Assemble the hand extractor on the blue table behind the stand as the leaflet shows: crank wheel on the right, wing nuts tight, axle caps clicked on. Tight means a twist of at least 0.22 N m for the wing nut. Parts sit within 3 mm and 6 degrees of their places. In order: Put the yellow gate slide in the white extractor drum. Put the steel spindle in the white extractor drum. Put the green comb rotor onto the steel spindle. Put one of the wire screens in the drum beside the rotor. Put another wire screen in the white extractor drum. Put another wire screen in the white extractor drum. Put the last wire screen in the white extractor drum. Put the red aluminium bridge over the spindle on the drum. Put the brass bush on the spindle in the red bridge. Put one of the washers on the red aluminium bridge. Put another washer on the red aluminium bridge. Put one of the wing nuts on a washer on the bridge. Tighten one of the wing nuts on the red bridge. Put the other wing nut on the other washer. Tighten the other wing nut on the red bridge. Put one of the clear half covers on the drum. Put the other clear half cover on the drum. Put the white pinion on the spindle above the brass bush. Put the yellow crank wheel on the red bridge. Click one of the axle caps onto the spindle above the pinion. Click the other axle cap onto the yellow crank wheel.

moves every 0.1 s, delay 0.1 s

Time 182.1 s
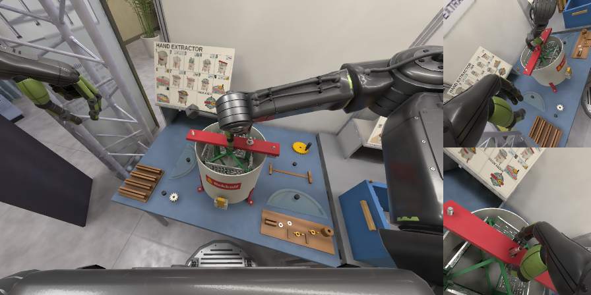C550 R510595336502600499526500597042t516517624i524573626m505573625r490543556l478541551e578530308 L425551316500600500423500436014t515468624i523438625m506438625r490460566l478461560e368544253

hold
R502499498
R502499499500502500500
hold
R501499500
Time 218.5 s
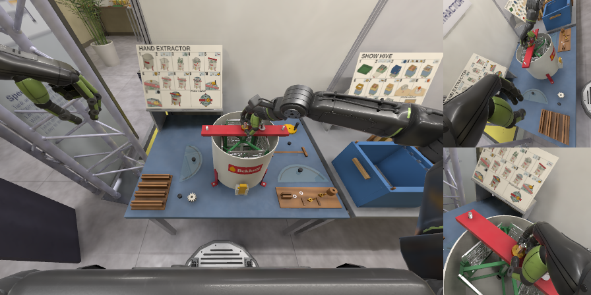C550 R520596352468595495475497597012t517528607i518565609m506545563r490543556l478542551e610549293 L425551316500600500423500436014t515468624i523438625m506438625r490460566l478461560e368544253

Rt499496500i499504499
hold
Rt500498500
hold
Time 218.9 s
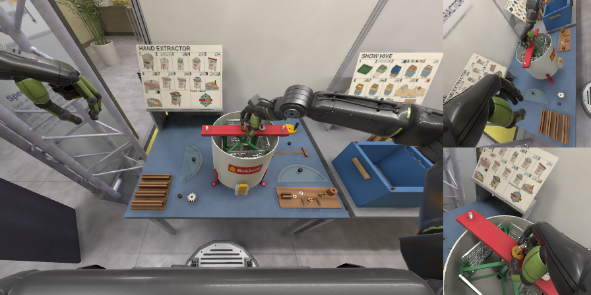C550 R520596352468595495475497597018t517524607i517568608m506545563r490543556l478542551e610549293 L425551316500600500423500436014t515468624i523438625m506438625r490460566l478461560e368544253

R501499499t500499500
R501493499
R501484499
R501474499t500501500m500499505r500499502l500500502
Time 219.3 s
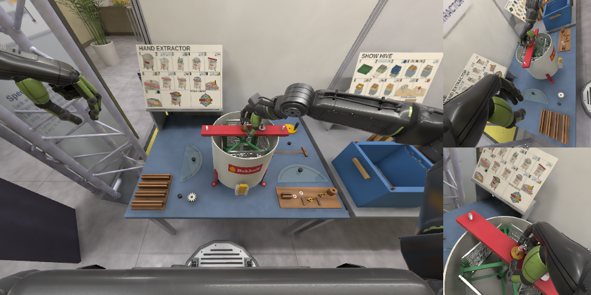C550 R520595352468595495475497597019t517523607i517569608m506545563r490543556l478542551e610548292 L425551316500600500423500436014t515468624i523438625m506438625r490460566l478461560e368544253

R502466499m500499506r500498506l501498505
R511470494500500499500m500500506r500499504l500499503
R522480488500501497500t500501500m500500506r500497504l501498505
R534494481500503497500m500499505r500498504
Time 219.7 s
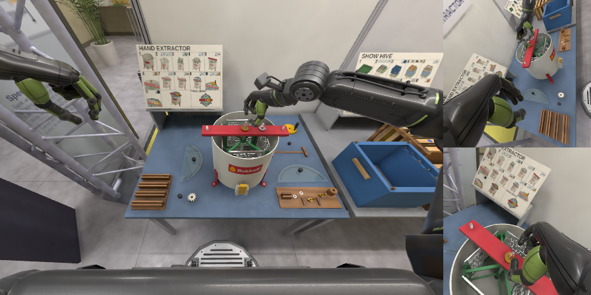C550 R524583350469595495475497597018t517524607i517569608m506544569r490541561l478540555e611544291 L425551316500600500423500436014t515468624i523438625m506438625r490460566l478461560e368544253

R543505476501503497500e527501466
R547511475501503496500m500500502l500500502
R547513475500503496500r500500502
R546514475499503496500r500501501
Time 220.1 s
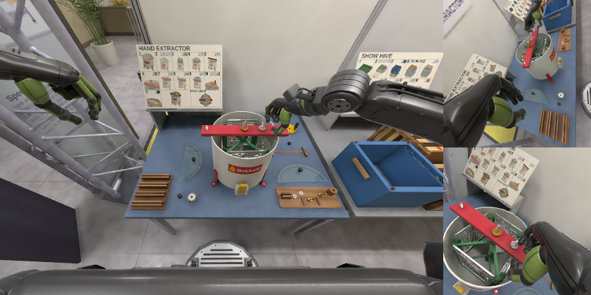C550 R544586339475597498480497598017t517525607i517569608m506544574r490539565l479539559e625545272 L425551316500600500423500436014t515468624i523438625m506438625r490460566l478461560e367544253

R546515475500503496500r500501501
R545517476500503496500
R544519476500503496500
R542523477499503496500
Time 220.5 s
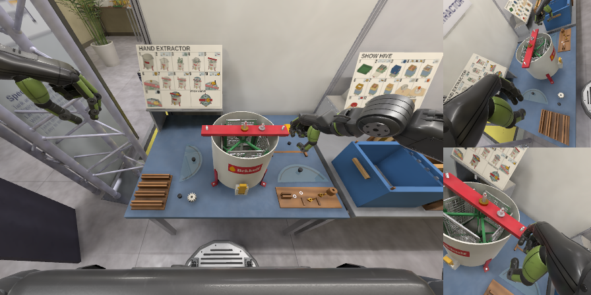C550 R565594329480598500485497599017t517525607i517569608m506544574r490540566l479539560e632550251 L425551316500600500423500436014t515468624i523438625m506438625r490460566l478461560e367544253

R539528478499503496500
R535534481500503496500
R530539483500503495500
R525544486500503495500
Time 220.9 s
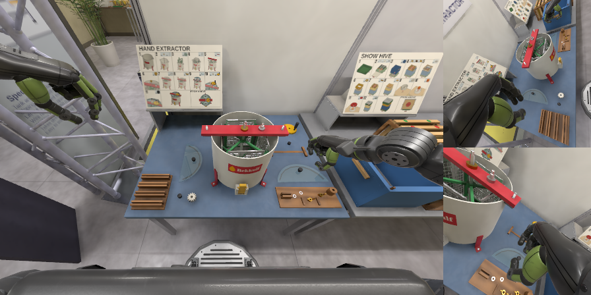C550 R580609321487599500490499599017t517525607i517569608m506544574r490540566l479539560e634553235 L425551316500600500423500436014t515468624i523438625m506438625r490460566l478461560e367544253

R520547489500503496500
R514550492500503496500
R508551494500503496500
R504552496500503496500
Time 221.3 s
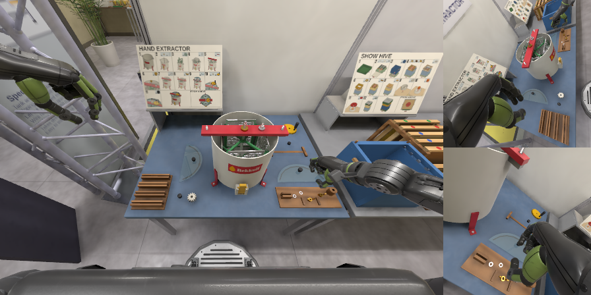C550 R587628318492600500494499600017t517525607i517569608m506544574r490540566l479539560e634553234 L425551316500600500423500436014t515468624i523438625m506438625r490460566l478461560e367544253

R502552498500503496500
R500552499500503496500e496513536
R499551500501503496500e493515539
R499544501501502497500
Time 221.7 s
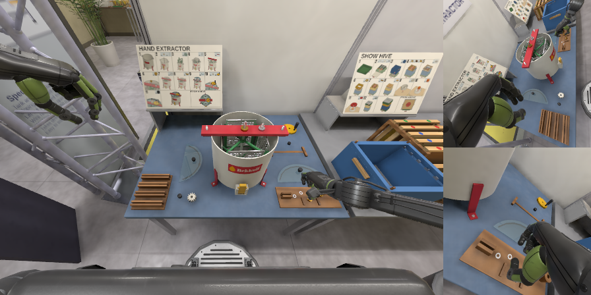C550 R588655317498600500499500600017t517525607i517569608m506544574r490540566l479539560e632559251 L425551316500600500423500436014t515468624i523438625m506438625r490460566l478461560e367544253

R500536499500501498500
R500520499
R500506500
R500499500
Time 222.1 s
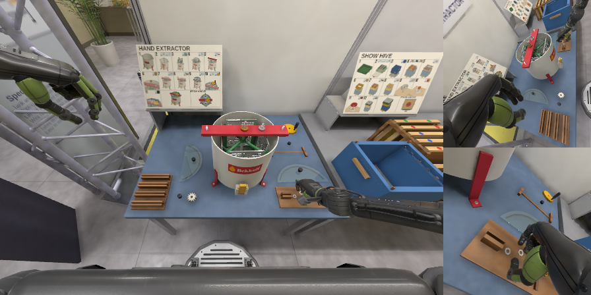C550 R588666317500600499500501600017t517525607i517569608m506544574r490540566l479539560e630564257 L425551316500600500423500436014t515468624i523438625m506438625r490460566l478461560e367544253

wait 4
R500499500
hold
hold
R497507502t500503500i500497500
R494514504t500502499i500498499m500500499
